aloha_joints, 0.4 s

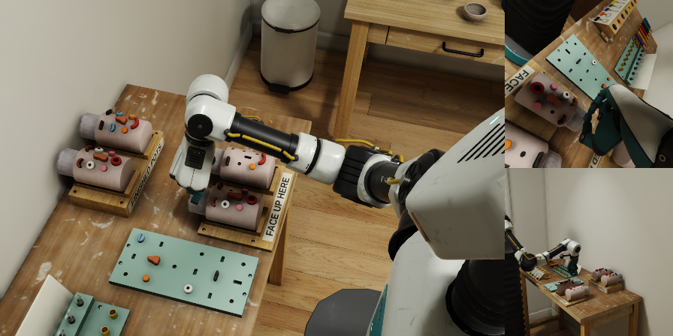R joints 14 38 97 57 -100 -84, 424 -411 116, 15 -33 -93, 2 94 -33, 7, tips 17 32 106, 18 61 108, 7 45 64, -10 41 58, -21 41 52. Torso joints 446. Base. Camera 140 286 1107, 15 -60 -78, -97 -25 1
[0.248, 0.670, 1.692, 0.993, -1.745, -1.468, 0.07, 0.017, 0.032, 0.106, 0.018, 0.061, 0.108, 0.007, 0.045, 0.064, -0.010, 0.041, 0.058, -0.021, 0.041, 0.052, 0.446, 0.000, 0.000, 0.000]

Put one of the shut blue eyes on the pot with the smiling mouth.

[0.065, 0.886, 1.723, 1.052, -1.584, -1.499, 0.03, 0.017, 0.034, 0.105, 0.019, 0.057, 0.106, 0.007, 0.045, 0.064, -0.010, 0.041, 0.058, -0.021, 0.041, 0.053, 0.446, 0.000, 0.000, 0.000]
